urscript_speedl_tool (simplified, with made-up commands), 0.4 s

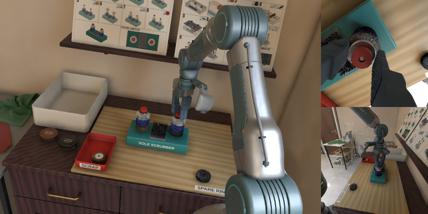R 165 682 1017, 3 100 -4, 57 -5 -82, 37. Camera 855, 6 54 84, 99 -11 0

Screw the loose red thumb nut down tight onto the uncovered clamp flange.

speedl(in_tool([0.015, -0.012, -0.001, 0.00, 0.07, -1.22]), a=5)
rq_move(255)
